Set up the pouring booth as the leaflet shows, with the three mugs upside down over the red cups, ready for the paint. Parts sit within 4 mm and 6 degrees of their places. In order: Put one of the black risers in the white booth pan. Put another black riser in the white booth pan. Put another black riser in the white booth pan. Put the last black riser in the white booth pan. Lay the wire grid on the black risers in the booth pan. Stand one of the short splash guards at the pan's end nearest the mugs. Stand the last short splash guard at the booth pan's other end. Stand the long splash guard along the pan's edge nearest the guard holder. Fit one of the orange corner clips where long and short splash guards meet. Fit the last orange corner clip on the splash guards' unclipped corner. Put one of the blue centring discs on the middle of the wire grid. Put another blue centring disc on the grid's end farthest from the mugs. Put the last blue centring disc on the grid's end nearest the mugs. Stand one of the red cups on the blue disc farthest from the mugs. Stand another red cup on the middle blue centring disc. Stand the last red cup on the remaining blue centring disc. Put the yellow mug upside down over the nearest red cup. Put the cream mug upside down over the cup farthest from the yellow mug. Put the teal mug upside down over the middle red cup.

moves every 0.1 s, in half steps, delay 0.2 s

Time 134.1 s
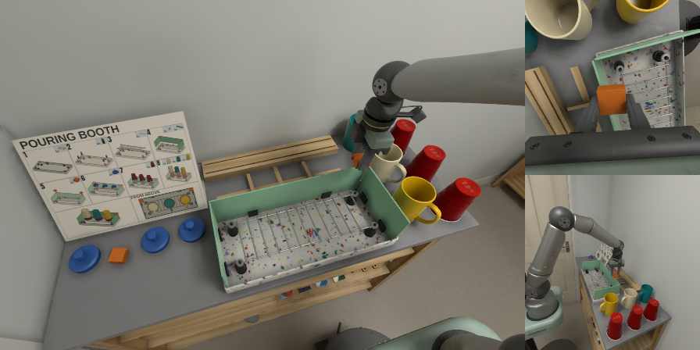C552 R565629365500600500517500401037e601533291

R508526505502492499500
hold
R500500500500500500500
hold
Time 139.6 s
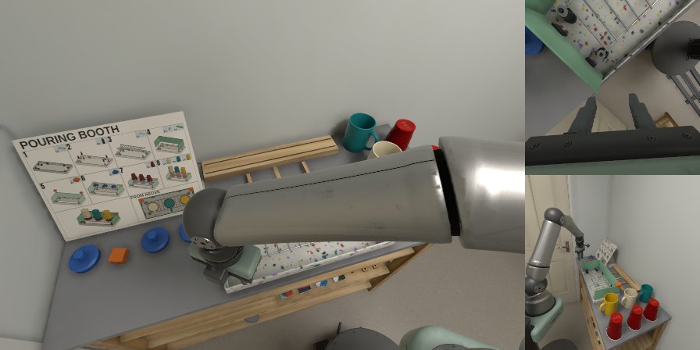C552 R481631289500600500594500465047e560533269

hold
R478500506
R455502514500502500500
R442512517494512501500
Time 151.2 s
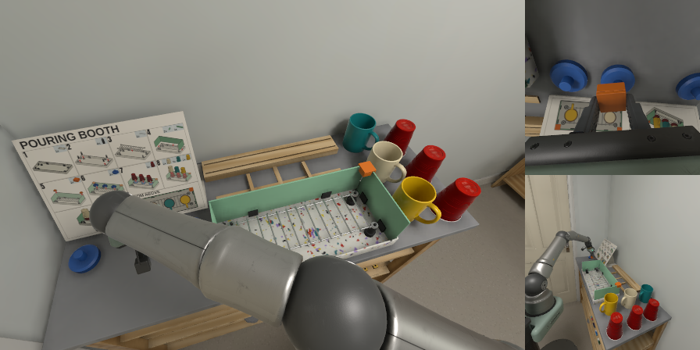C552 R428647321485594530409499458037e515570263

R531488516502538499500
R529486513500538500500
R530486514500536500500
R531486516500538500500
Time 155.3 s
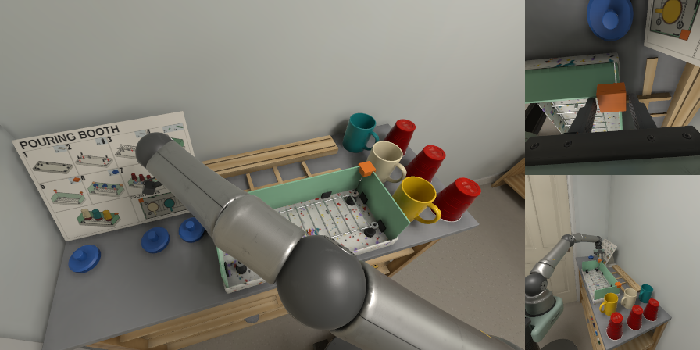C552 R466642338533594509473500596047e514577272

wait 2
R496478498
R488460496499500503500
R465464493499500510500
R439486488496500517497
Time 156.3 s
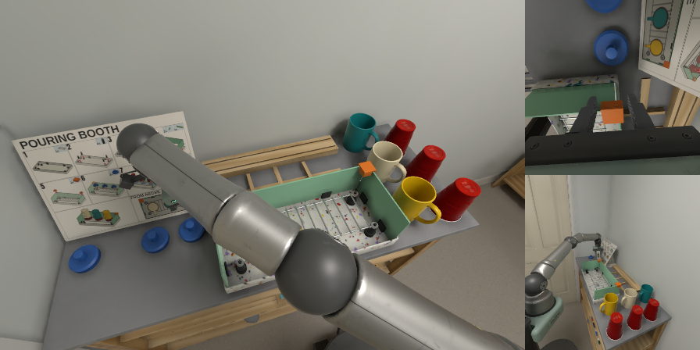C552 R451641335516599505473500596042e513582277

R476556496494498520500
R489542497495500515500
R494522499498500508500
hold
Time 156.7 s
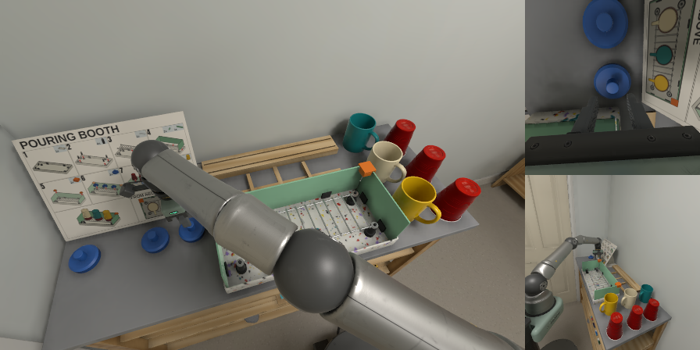C552 R444653333501600500472500596042e513581277

R500502500
hold
R500504500
R500522500
R501542502
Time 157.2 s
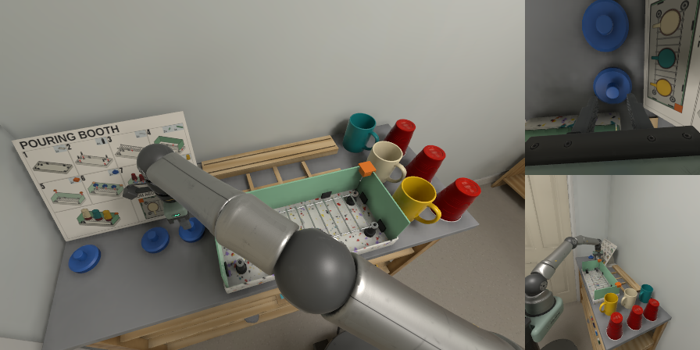C552 R444654333500600500472500596042e513581277

R501546502
R500538500
R500528500
R500522500
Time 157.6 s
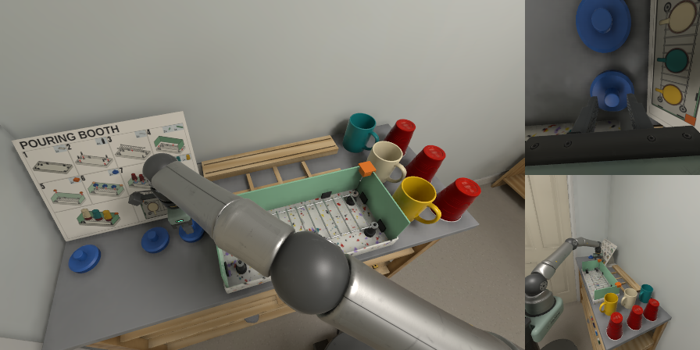C552 R444663334500600500472500596042e512584277

R501512502
R500504500
hold
R500500500500500500478
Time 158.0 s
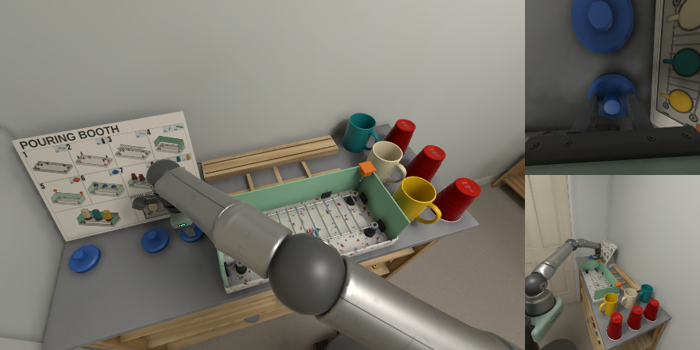C552 R444666334500600500472500596042e512585277

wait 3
R500498500500500500496
hold
hold
R500500500
hold
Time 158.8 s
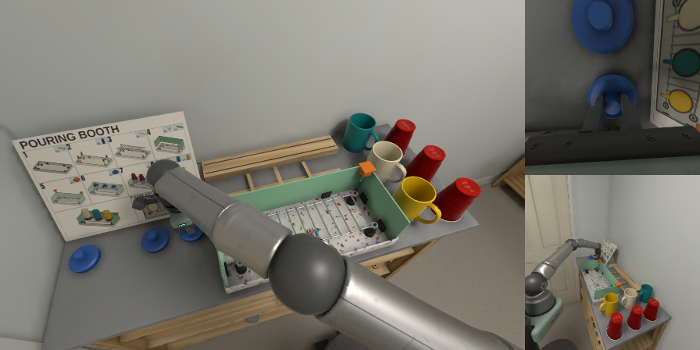C552 R444666334500600500472500596023e512585277

R500496500
R500474500
R500444500
R500418500
R500402500
R502392499
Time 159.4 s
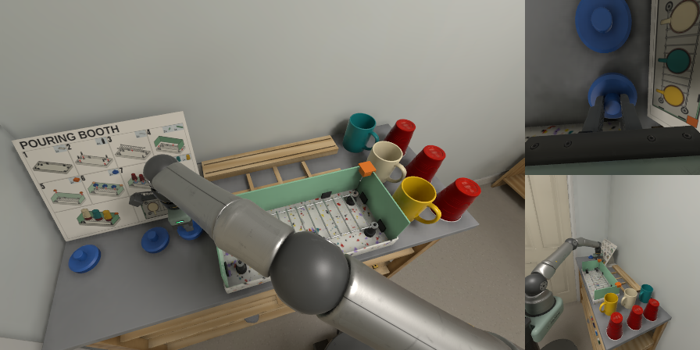C552 R444657334500600500472500596023e513581277

R509394499
R531404500
R558420499
R585452497
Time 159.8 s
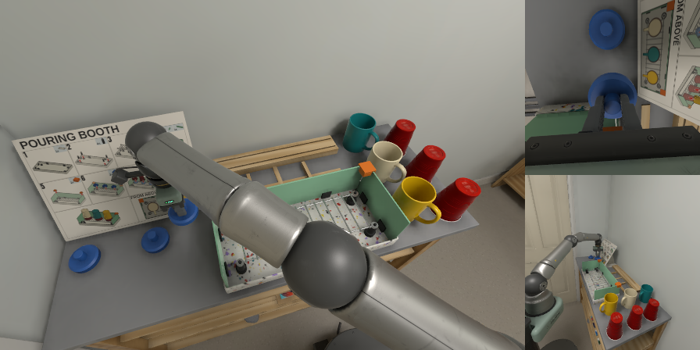C552 R446634334500600500472500596023e518573277

R601486497e550412451
R607510495
R607520495
R607526498
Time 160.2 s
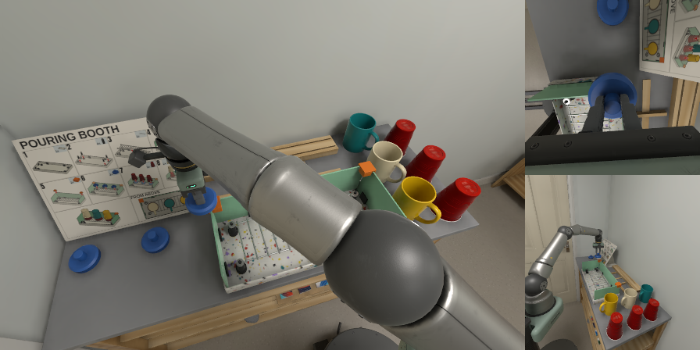C552 R465626333499600500472500596023e529553267

R607526498
R607524498
R607524498
R606526496
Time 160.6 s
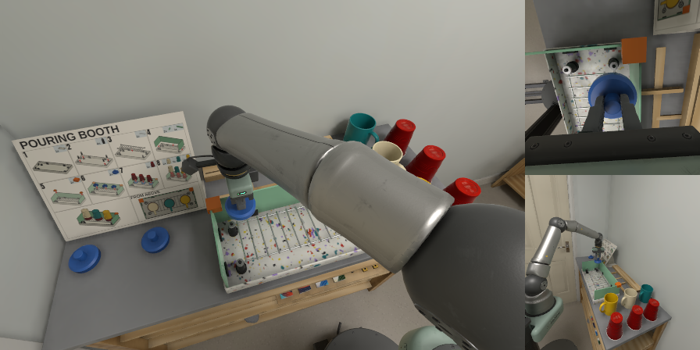C552 R489632332500600500472500596023e540542263

R604528497
R599532498
R588538498
R560540498
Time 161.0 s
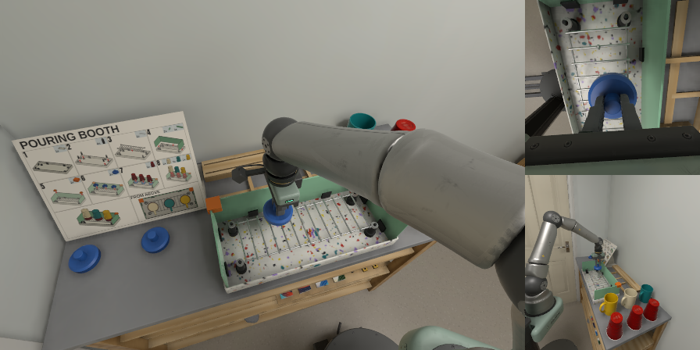C552 R512638332500600500472500596023e551536262

R535536500
R515522498
R504508500
hold
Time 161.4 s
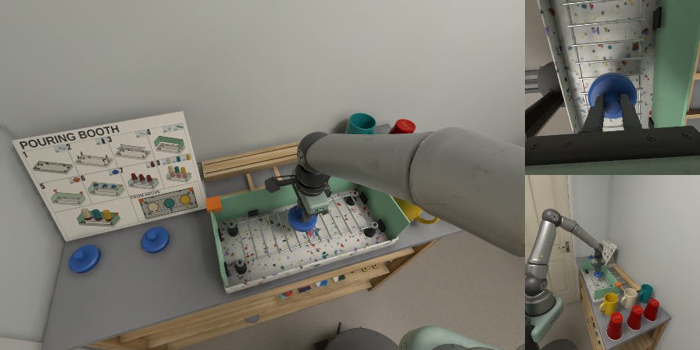C552 R524646331500600500472500596023e553535264

hold
hold
hold
R500506500
R502514499
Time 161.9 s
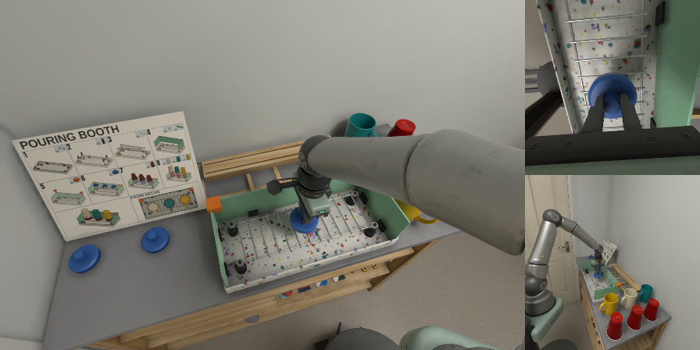C552 R524647331500600500472500596023e552535264

R502516499
R500516500
R500516500
R500514500
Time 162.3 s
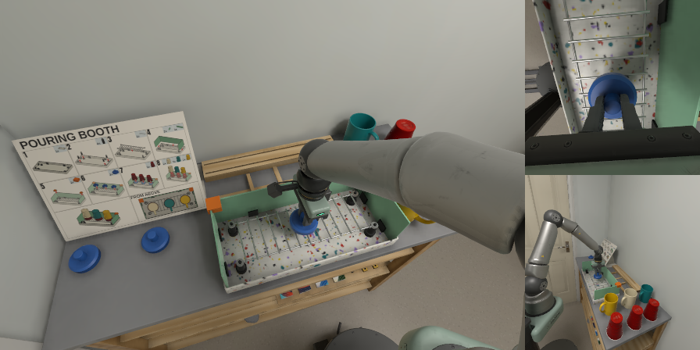C552 R524650331500600500472500596023e551536265

hold
R500502500
hold
hold
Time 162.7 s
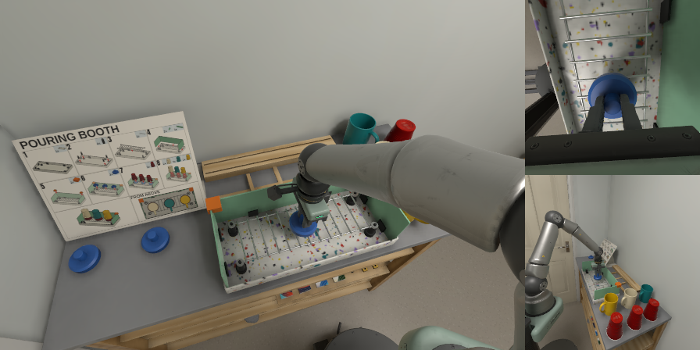C552 R524652331500600500472500596023e550537265

R500500500500500500512
hold
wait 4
R498472501
R491446501
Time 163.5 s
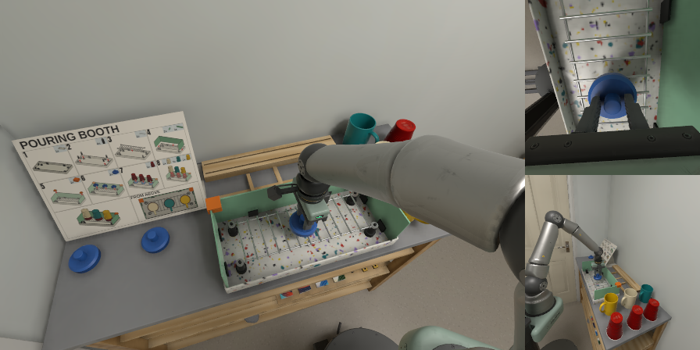C552 R524652331500600500472500596035e550537265

R461442498499500503500
R425452497499500506500
R401466495498500508500
R392478496497500511500
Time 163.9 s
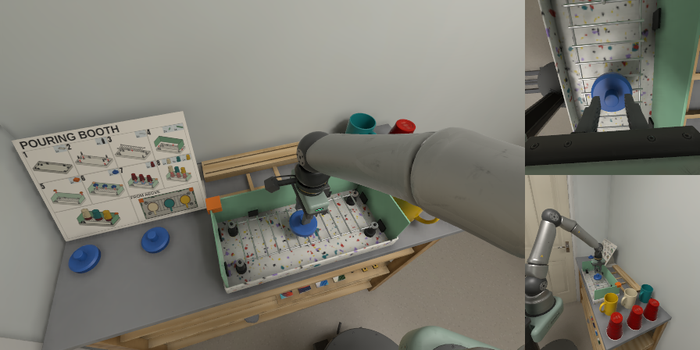C552 R515640331498600499472500596035e552535262

R390486497496500512500
R389488495497500514503
R389488495497500514500
R389488495497500514500
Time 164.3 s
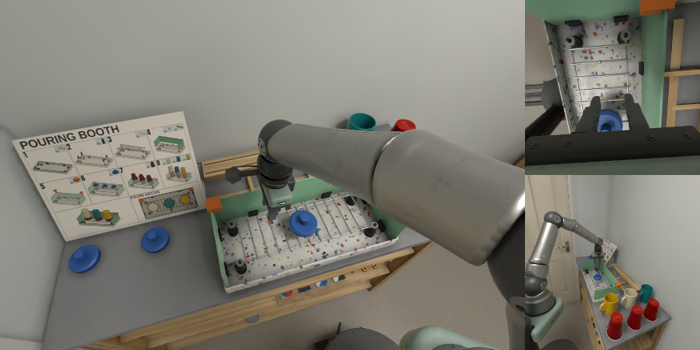C552 R495637330491600497472500596035e544540264

R387488496495500515500
R388488498495500515500
R390492497497500514500
R389496495498500515504
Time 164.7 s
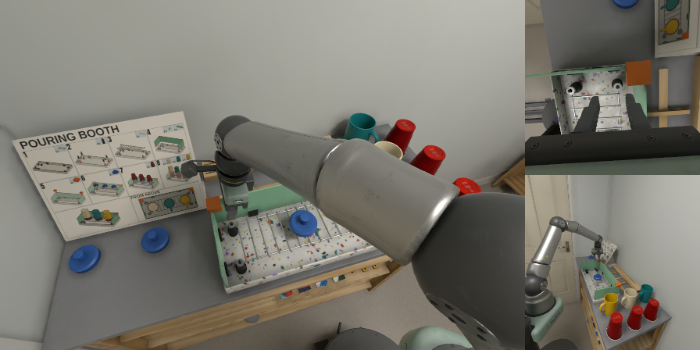C552 R470634329481598494472501596038e535548268

R388504494498500515500
R390514497497500514500
R394528495495500515500
R401542495496500517500
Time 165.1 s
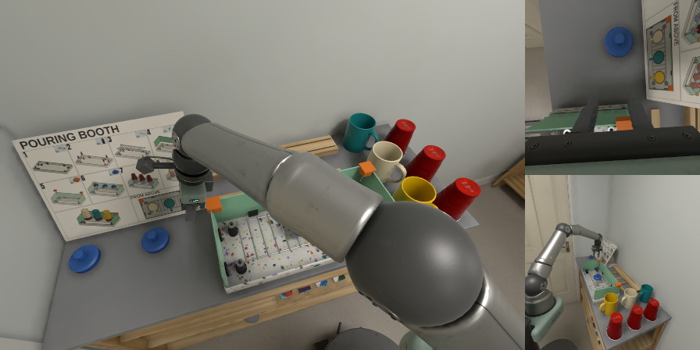C552 R445634328471595492472500596042e525560273

R417558495498500515500
R436568495498500513500
R457562496497502511500
R477550498498500508500
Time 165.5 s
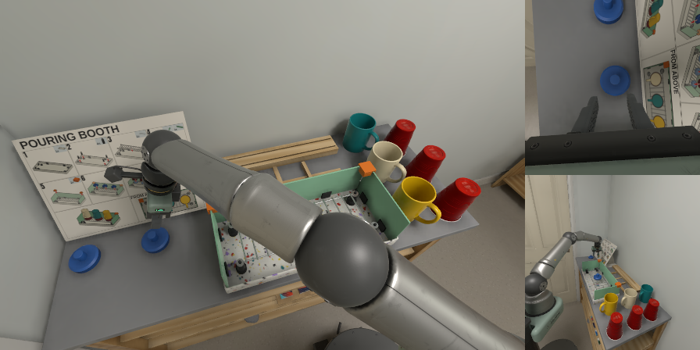C552 R425644327462592489472500596042e517576278

R491528501
R498510501
hold
hold
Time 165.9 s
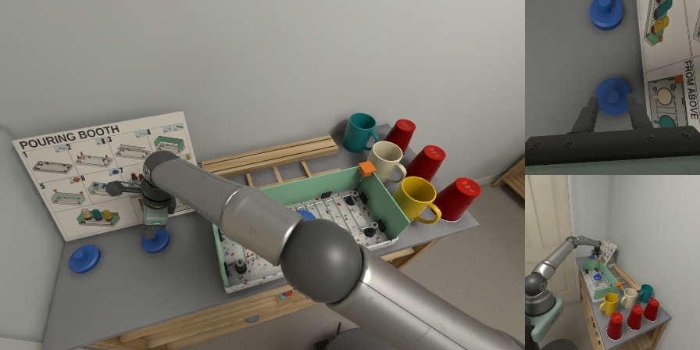C552 R421653326458590488472500596042e515580279

R496522500
R492542498500502500500
R490546499
R492536498
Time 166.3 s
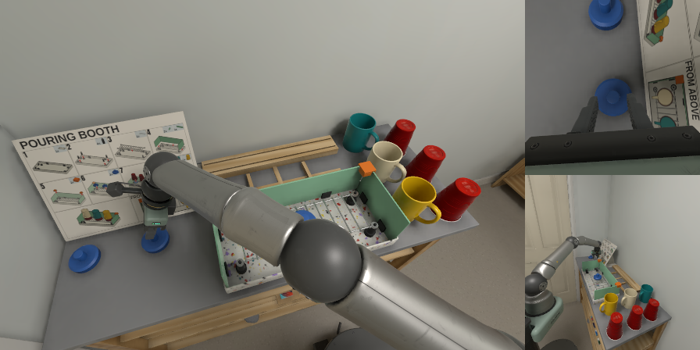C552 R420656326458590488472500596042e514582280

R494528499
R494522499
R497512499
hold
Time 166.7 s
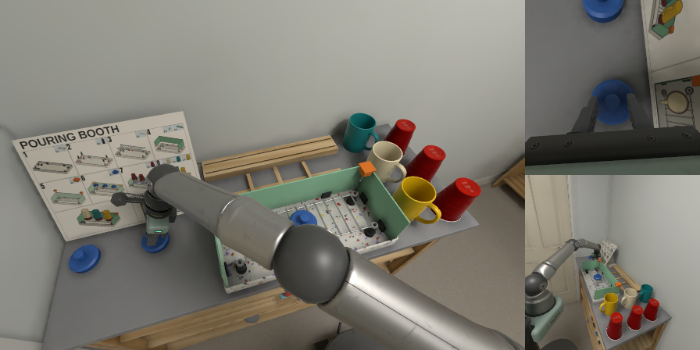C552 R419664325458590488473500596042e513586280

hold
R500500500500500500478
R500500500
hold
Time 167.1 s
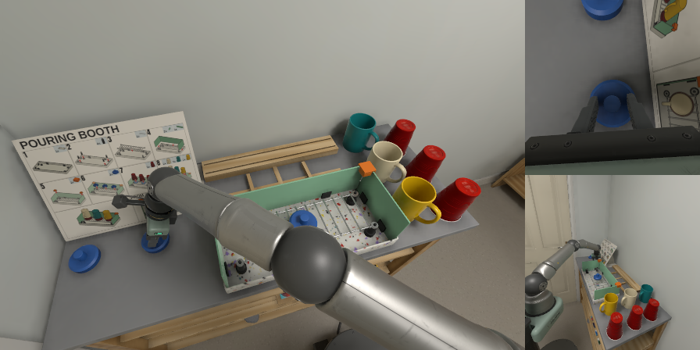C552 R418665325458590488473500596039e513586280

hold
hold
R500500500500500500496
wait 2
R504474500
R509446499
R525424499
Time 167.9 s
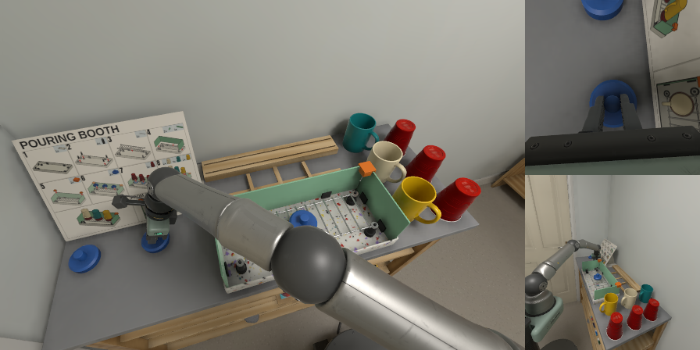C552 R419663325458590488473500596023e513585280

R543420497
R562418495
R574426494
R584434495e553416472
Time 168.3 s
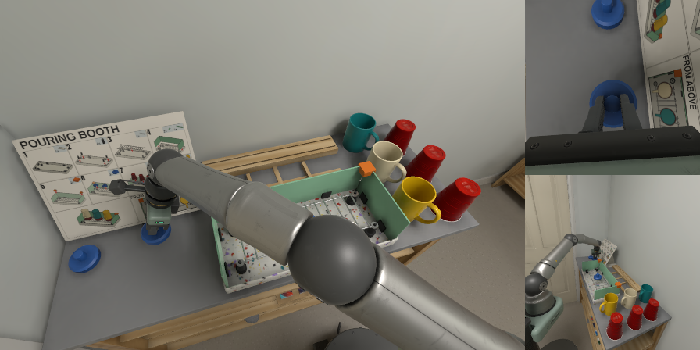C552 R428646325457590488473500596023e520569276

R588442495e556422473
R592448493e561426474
R596452495
R597456494
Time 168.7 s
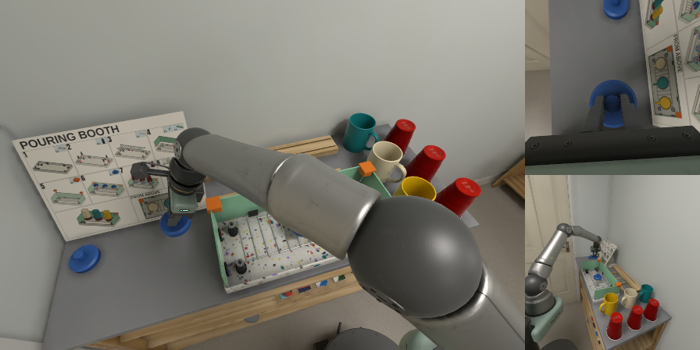C552 R447632324457590488473500596023e533551270

R598462496
R602474494
R602490494
R596522495
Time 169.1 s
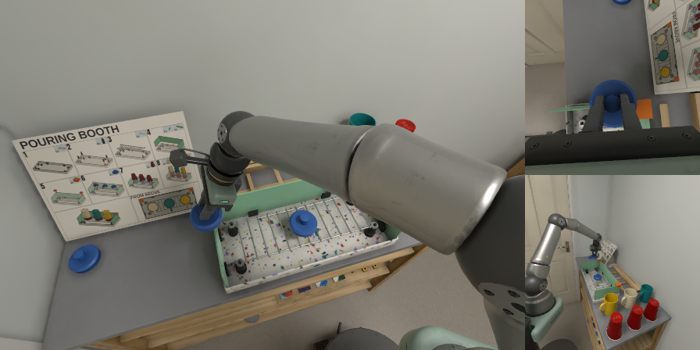C552 R471624322457590488473500596023e548538266

R583552498
R557574498
R532582499
R513572499
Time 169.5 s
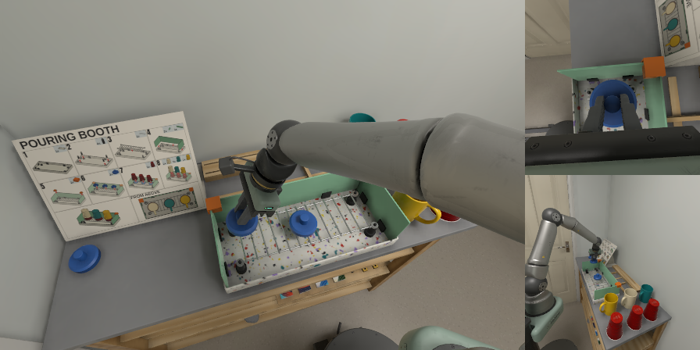C552 R486633322457590488473500596023e556534266

R507552500
R502528499
hold
hold
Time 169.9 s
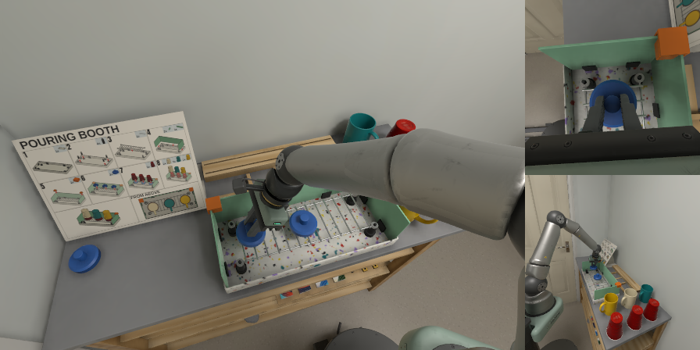C552 R488645321458590488473500596023e552537269

hold
R502506499
R502512499
R500516500
R500518500
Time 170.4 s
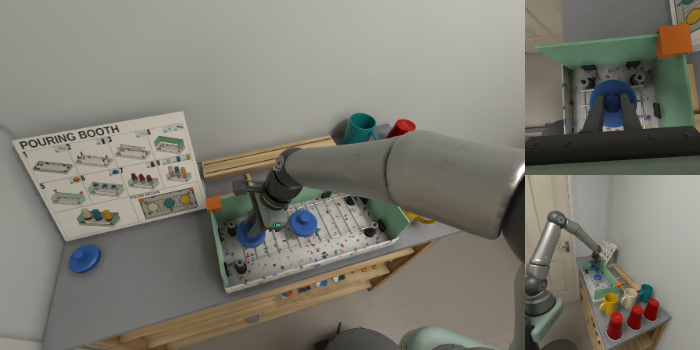C552 R488646321458590488473500596023e552537270

R500516500
R498512501
R500508500
hold
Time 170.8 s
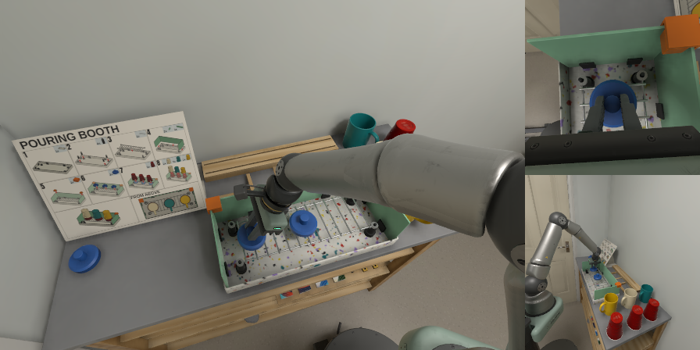C552 R488650321458590488473500596023e551538271

hold
hold
R500500500500500500512
hold
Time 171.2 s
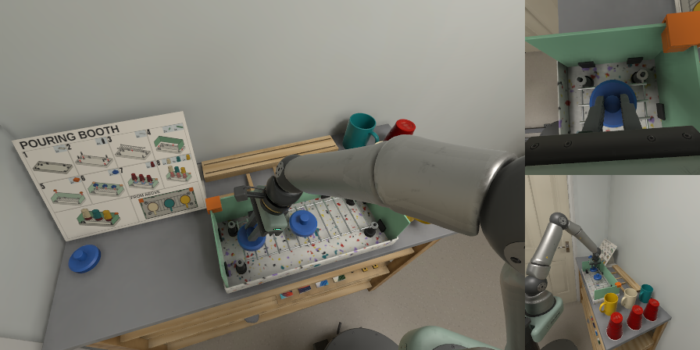C552 R488651321458590488473500596023e551538271

hold
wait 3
R506476501
R507448503
R491428501499500503500
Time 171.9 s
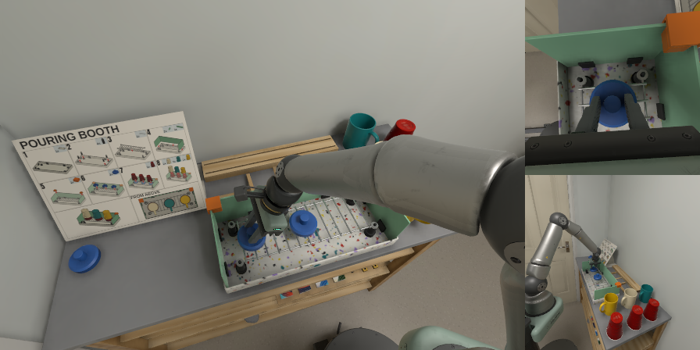C552 R488650321458590488473500596035e552538270

R467424499499504506500
R433444494497508511500
R406472488496512517500
R391498487496514517500
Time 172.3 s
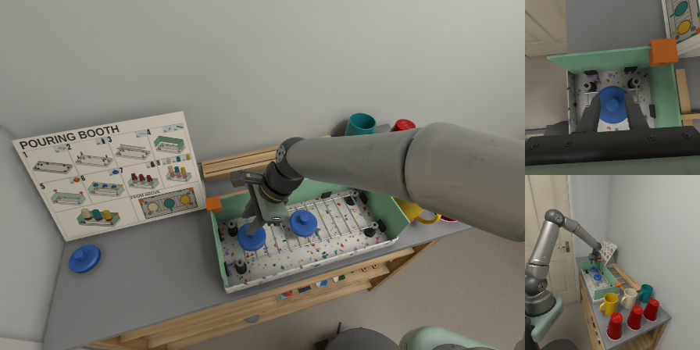C552 R484635322455588488475500597035e555535266

R391508487497514518503
R393514486496514521500
R394518488496514521500
R393520491499516522500
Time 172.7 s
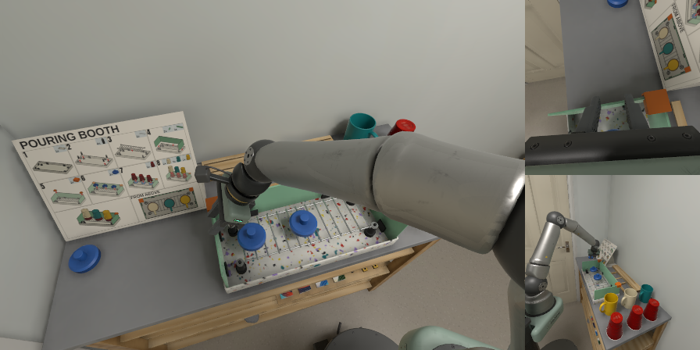C552 R461634318443581491484500599038e546540268

R392520489499516522500
R395520489499514522500
R395520489501514521503e451544509
R395520489501516521500
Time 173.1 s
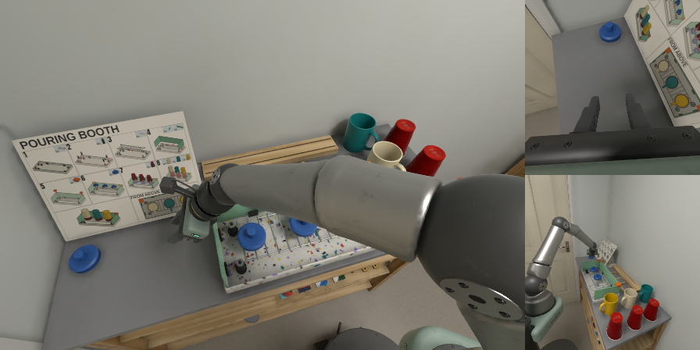C552 R434639315429570497496500600038e536548271

R394520488501516521500
R396520491501516521500
R396520491503514520500
R396520491504514521500
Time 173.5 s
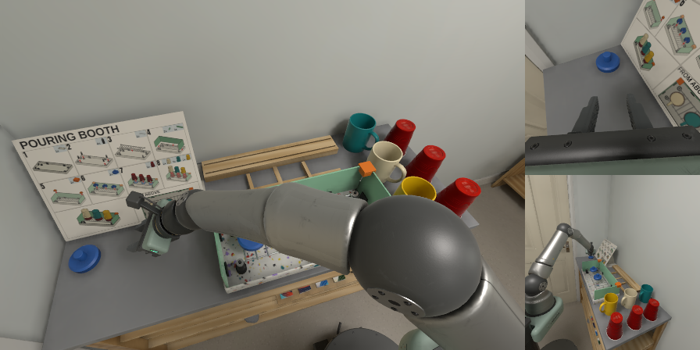C552 R411643313419559506508500600041e525560273

R397522493504516521500
R403526494504516518500
R414530497503514517500
R434530500504510514500
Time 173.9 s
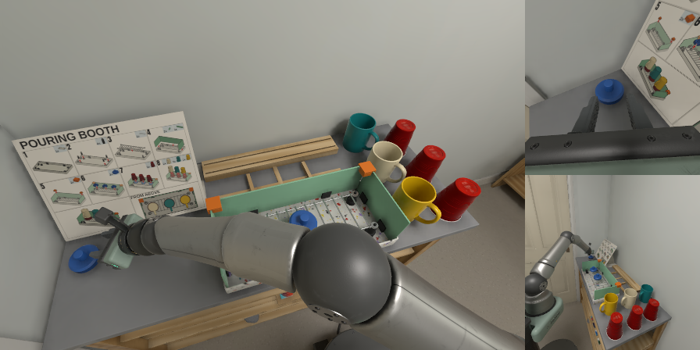C552 R391647311414548515517500599041e513577270

R456528501505508511500
R478516502
hold
R500500504
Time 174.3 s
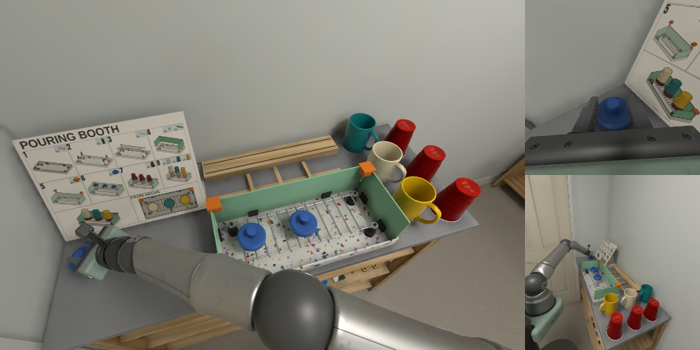C552 R379653311411540522524500597041e505591264

hold
R498506501
R490520504
R480536505
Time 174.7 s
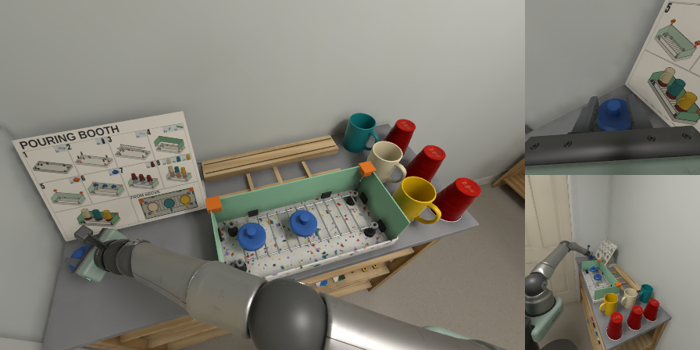C552 R378653311411539522524500597041e505591264

R476540507
R480534505
R484526505
R488520503
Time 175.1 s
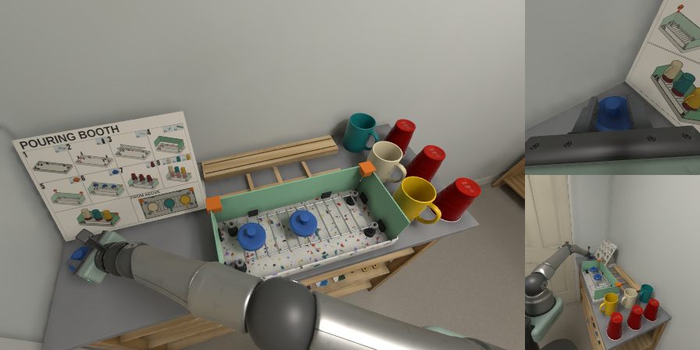C552 R374660312411539522524500597041e504602268

hold
R498502501
hold
hold
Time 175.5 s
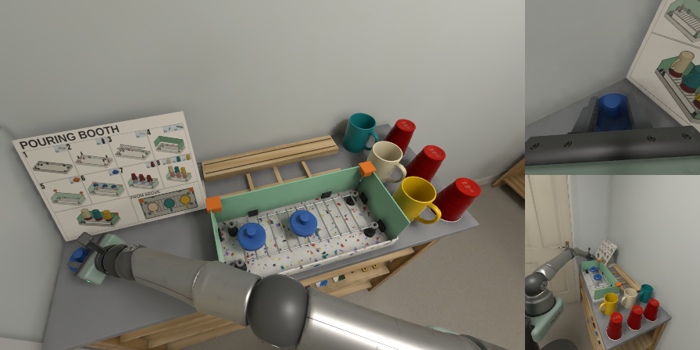C552 R372664312411539522524500597041e503607270

hold
R500500500498500501479
hold
hold
